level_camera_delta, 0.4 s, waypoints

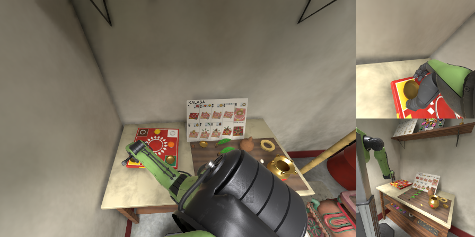R -266 756 430, 0 100 1, -65 0 76, 62, tips 15 8 124, 24 86 125, 6 85 125, -10 40 66. Base. Head -50 45. Camera 1592, 0 71 71, 100 0 0

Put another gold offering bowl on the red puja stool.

R575463540497528495506t500497500i500502500m501504500r500500500 B500500500
